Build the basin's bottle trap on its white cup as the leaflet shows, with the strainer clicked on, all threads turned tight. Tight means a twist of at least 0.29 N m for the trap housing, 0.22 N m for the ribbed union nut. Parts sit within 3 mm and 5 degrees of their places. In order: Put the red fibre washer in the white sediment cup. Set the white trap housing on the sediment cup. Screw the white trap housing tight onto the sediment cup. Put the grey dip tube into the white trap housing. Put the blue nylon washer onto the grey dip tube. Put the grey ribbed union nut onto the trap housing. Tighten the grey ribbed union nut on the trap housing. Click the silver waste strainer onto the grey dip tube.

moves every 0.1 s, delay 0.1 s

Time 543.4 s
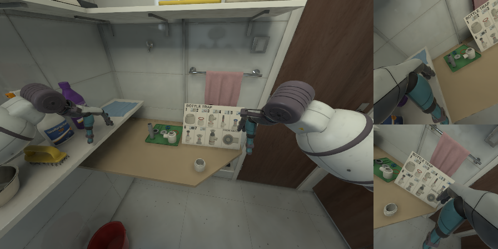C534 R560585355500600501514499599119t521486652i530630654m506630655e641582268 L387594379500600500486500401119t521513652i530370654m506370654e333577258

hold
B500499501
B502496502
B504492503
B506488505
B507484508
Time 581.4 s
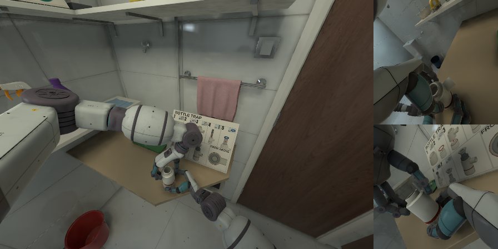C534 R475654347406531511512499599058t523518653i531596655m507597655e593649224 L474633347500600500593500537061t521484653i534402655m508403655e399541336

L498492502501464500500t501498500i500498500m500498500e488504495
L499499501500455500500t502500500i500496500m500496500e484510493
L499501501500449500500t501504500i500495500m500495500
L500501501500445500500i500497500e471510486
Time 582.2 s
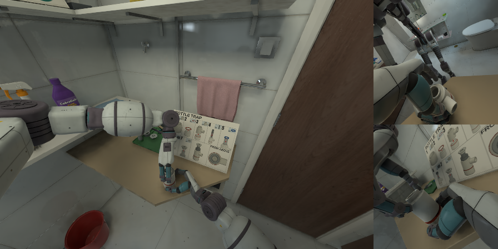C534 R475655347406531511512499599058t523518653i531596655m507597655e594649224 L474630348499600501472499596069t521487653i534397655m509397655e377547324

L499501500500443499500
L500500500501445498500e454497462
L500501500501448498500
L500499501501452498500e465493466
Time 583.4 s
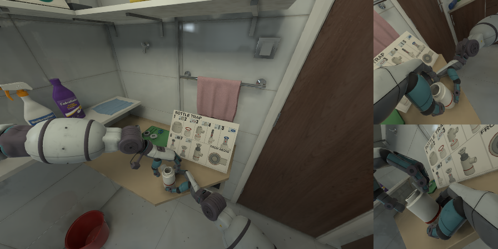C534 R475655347406531511512499599058t523518653i531596655m507597655e594649225 L473631348499600499411499454069t521487653i534397655m509397655e347546297

L501500501501468500500
L501499501501466500500
L501504501502467500500
L501511501502469500500
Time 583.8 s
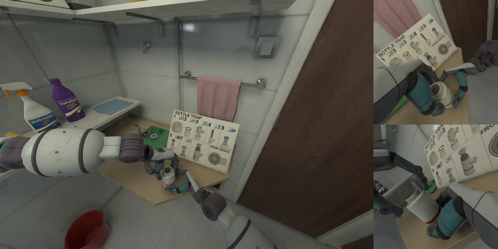C534 R475655347406531511512499599058t523518653i531596655m507597655e594649225 L473631348499600499438499421069t521487653i534397655m509397655e347552296

L501512500502477499500
L501506501
L501501500501497500500
hold
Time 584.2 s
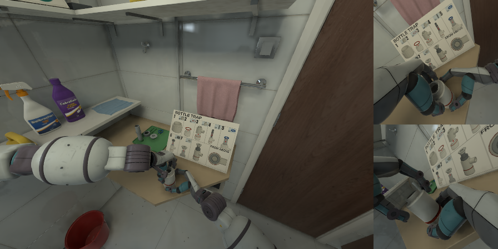C534 R475655347406531511512499599058t523518653i531596655m507597655e594649224 L473634348501600500461501408069t521487653i534397655m509397655e350559299

hold
L500501501500501500500t500497500i500503500m500504500
Lt500495500i500505500m500505500
L500501500500501500500i500505500m500505500
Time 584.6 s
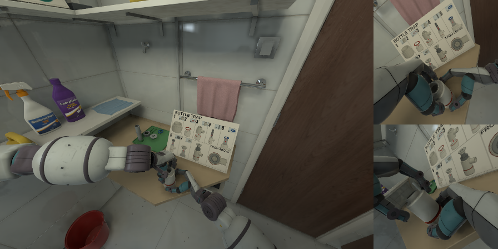C534 R475655347406531511512499599058t523518653i531596655m507597655e594649225 L473634348500600500461501408064t521484654i534400655m509400655e350559299

L500500500500502500500t500496500i499500500m500506500
L500500500500502500500t500496500i500499500m500501500
L500501500500503500500t500496500
L500501500500511500500t500501500i500501500m500502499e497492497
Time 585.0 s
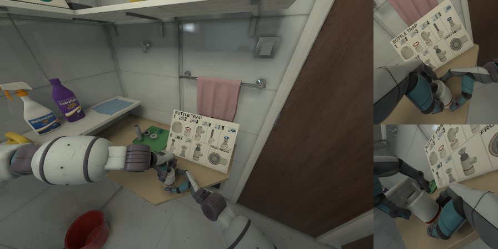C534 R475655347406531511512499599058t523518653i531596655m507597655e594649224 L473634348500600501458501409060t521481654i534399655m509402655e350559299

L500500500500519500500t500495499i499504499m500506498
L500500500499527500500t501488498i499508499m500509498
L500500500499531499500t501483497i499509499m500510498
L500500500499532499500m500510498
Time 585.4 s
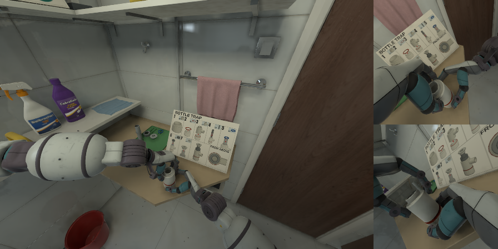C534 R475655347406531512512499599058t523518653i531596655m507597655e593649224 L473635348499600501432500427057t522478653i533400654m509403654e348555297

L500500499500531499500e501482503
L500500500500530499500t501486498
L500500500499528499500e507484510
L500500500499528500500
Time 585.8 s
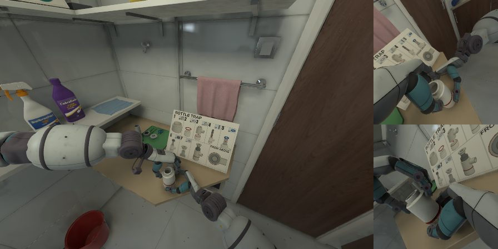C534 R475655347406531512512499599058t523518653i531595655m507597655e593649224 L473635348500600502407500464056t521478653i533400654m509403654e347548297

Rt500537491 L500500500499529500500
L500500500499529500500e513499515
L500500500499530500500
L499500500499535501500
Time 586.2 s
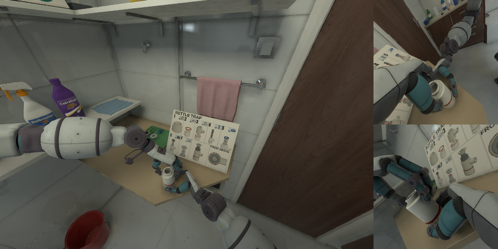C534 R475655347406531512512499599058t523518653i531595655m508597655e593649224 L474635348500600501400500506056t521478653i533401654m509403654e351546302

L499500500499541501500e524507525
L499500501499546501500
L499500501499550501500e538504534
L499501500500553501500
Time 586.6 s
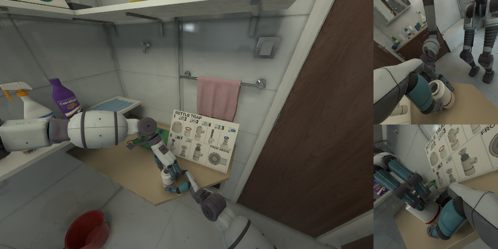C534 R475655347406531512512499599058t523518653i531595655m508597655e593649224 L474635348501600501423500563056t520478653i533401654m508403654e361549312

L499501500500554502500e546498535
L499501501500555502500
L499501501500555502500e545494529
L498501501500554503500
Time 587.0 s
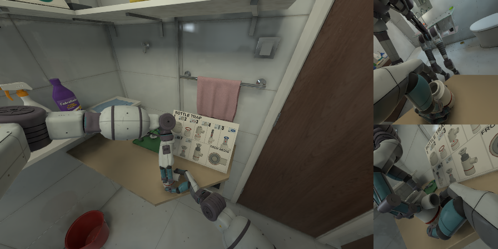C534 R475655347406531512512499599058t523518653i531595655m508597654e593649224 L474635348503600500503500600056t520479653i533402654m508404654e383549328

L498501501501554503500t504484498e537490520
L498501501501554502500
L497501501501554502500e526487512
L497501501501549502500e522480510
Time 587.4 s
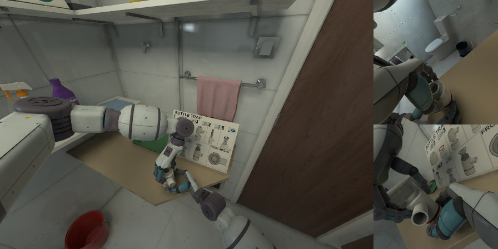C534 R475655347406531512512499599058t524518653i531596655m507597654e593649224 L474635348502600500567499574056t520480653i533403654m508405654e393547333

L497501501501539502500e518472508
L497501501501525502500
L497500502501512502500
L497501502
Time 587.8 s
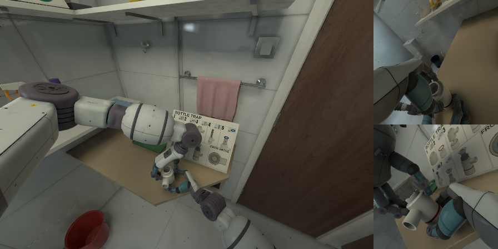C534 R475654347406531512512499599058t525518653i531596655m507597654e593649224 L474634347501600500594499533056t521481653i533403654m508406654e399538336

hold
hold
L500500501500500500500
hold
Lt502481498i500504500m500506499
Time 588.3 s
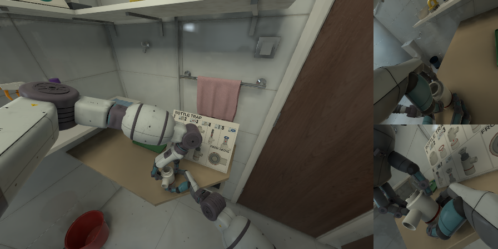C534 R475654347406531511512500599058t524518653i531596655m507597654e593649224 L474634347502600500595499532056t521481653i533403654m509406654e400538336

hold
L500500500500500500500
hold
hold
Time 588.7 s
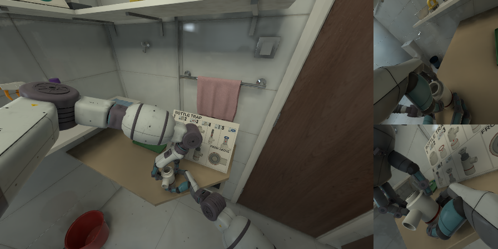C534 R475654347406531511512499599058t524518653i531596655m507597654e593649224 L475634347502600499595499531056t522480653i533402655m508405655e400538336

hold
Rt497537491i498477496 L497501502501499501500t501487498m500506498
L495500503501496502500t500496500i500501500m500502500
L496493503501488501500t501500500i500499500m500499500
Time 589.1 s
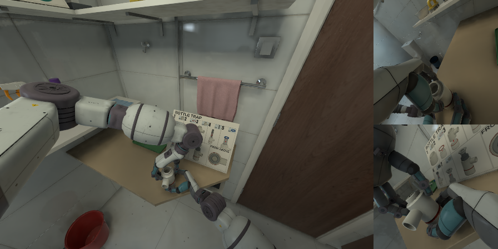C534 R475654347406531512512499599058t524518653i531596655m507597655e593649224 L474634347501600500595499532057t521481653i533403655m508405655e400538336

L497487502501479501500t501499500
L498490502501468500500t501499500i500498500m500498500e490501496
L499496502501458500500t501498500i500498500m500498500e485506494
L499501502500451500500t501500500i500496500m500496500e481510492
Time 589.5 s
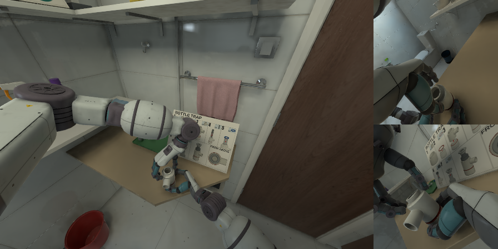C534 R475654347406531511512499599058t523518653i531596655m507597655e593649225 L473630348500600501571500570061t521484653i533401655m508403655e396539335

L500502501500447499500t501504500i500495500m500494500
L500501501500446499500t501505500e467509484
L499500501500445499500t500503500i500499500
L500500501500445499500m501499500e459505476
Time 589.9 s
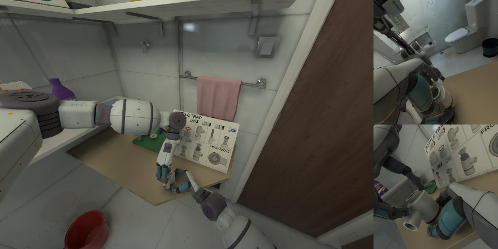C534 R475654347406531511512499599058t523518653i531596655m507597655e594649224 L474630347499600500512500599070t522487653i533397655m508398655e388542331

L500501501500445499500t500499500
L500500501501445499500e453501467
L499501501501445499500
L500500501501446498500e456496463
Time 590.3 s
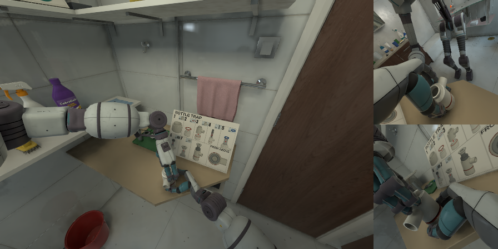C534 R475654347406531511512499599058t523518653i531596655m507597655e594649224 L474630347498600501437498578070t522487653i534397655m509397655e371543320

L500500501500448498500
L500499501501455497500e469491469
L500500500501462498500
L501499500501466498500
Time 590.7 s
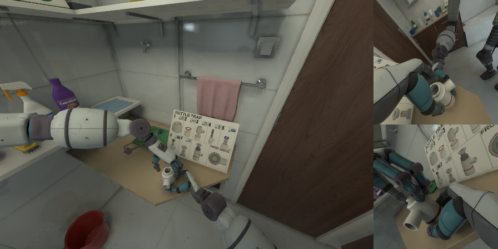C534 R475654347406531511512499599058t523518653i531596655m507597655e594649225 L473631348498600500401498512070t522487653i534397655m509397655e354539306

L501500500501469498500
L501499500501471498500
L501499500501472499500
L501499500501473499500
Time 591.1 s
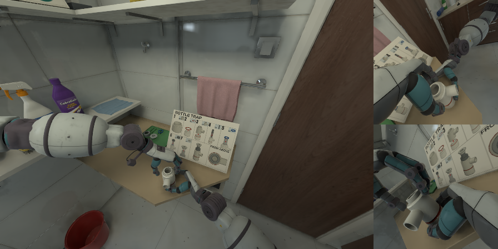C534 R475654347406531511512499599058t523518653i531596655m507597655e594649225 L473631348499600500403499474070t522487653i534397655m509397655e350538301

L501500500501472499500
L501500500501471499500
L502499500501471499500
L501499500501469500500
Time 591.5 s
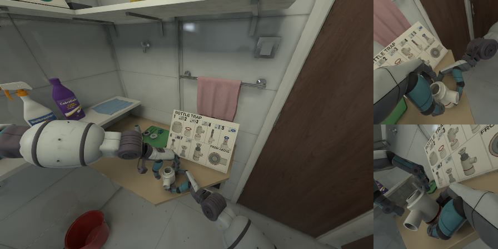C534 R475654347406531511512499599058t523518653i531596655m507597655e594649224 L473631348499600499426499433070t522487653i534397655m509397655e348543298

L501499501501464500500e509514510
L501499501501460500500
L502499501501455500500i500501500
L501500501501450500500e535517535
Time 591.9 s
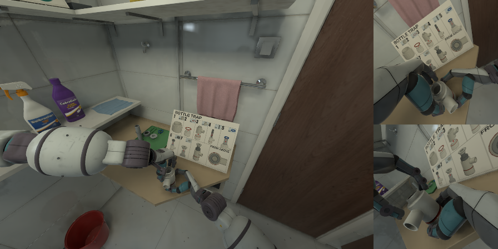C534 R475654347406531512512499599058t523518653i531596655m507597655e594649225 L473631348500600499475499403070t522487653i534397655m509397655e354549305

L501500502502449501500
L502499502502452502500e546518539
L502504501501461502500
L502511501501473502500e531515521
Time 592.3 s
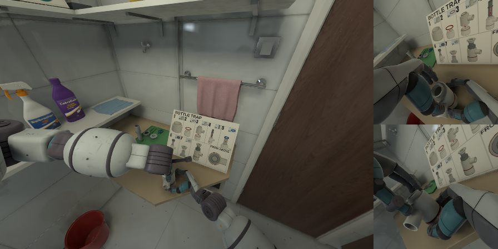C534 R475654347406531512512499599058t523518653i531596655m507597655e593649224 L473631348501600500537500407069t522487653i534397655m509397655e366555316

L501513500501484501500
hold
hold
hold
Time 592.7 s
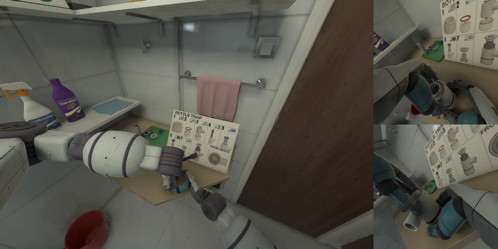C534 R475655347406531512512499599058t523518653i531596655m507597655e594649224 L473635348500600501554501416069t522487653i534397655m509397655e375560321

L500501501
hold
L501501502
L501500502
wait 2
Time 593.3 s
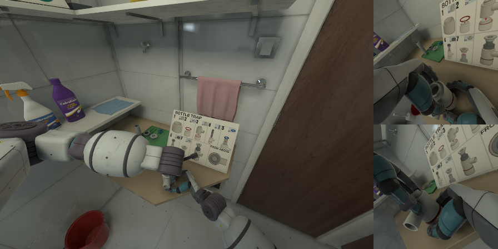C534 R475655347406531511512499599058t523518653i531596655m507597655e594649224 L474635348500600501554501416069t522487653i534397655m509397655e375560321

Lt500497500i500503500m500504500
Lt500496500i500505500m500505500
L500501501499501500500t500501500i500505500m500505500
Lt500501500i500505500m500506500
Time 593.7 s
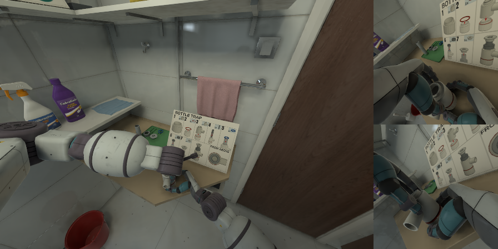C534 R475655347406531511512499599058t523518653i531596655m507597655e594649225 L474635348500600501554501416064t522486654i534401655m509401655e375560321

L500500501500502500500i500505500m500506500
L500500500500504500500i500505500m500506500
L500500500500510500500i500505500m500506500
L500501500500519500500i500500499m500502500
